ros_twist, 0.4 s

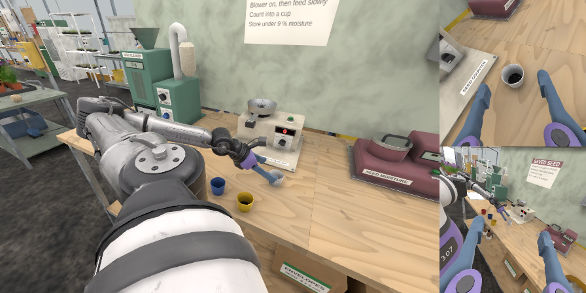R 373 -73 375, -1 99 -12, 100 1 1, 100. L 367 498 77, 78 -13 -62, -16 -99 0, 88. Camera 66 85 490, 24 80 -55, 96 -29 0

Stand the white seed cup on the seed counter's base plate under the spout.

right_twist: {linear: {x: 0.000, y: 0.000, z: 0.000}, angular: {x: 0.00, y: 0.00, z: 0.00}}
right_gripper: {position: 0.100}
left_twist: {linear: {x: 0.078, y: -0.011, z: -0.094}, angular: {x: 0.00, y: 0.00, z: 0.00}}
left_gripper: {position: 0.076}
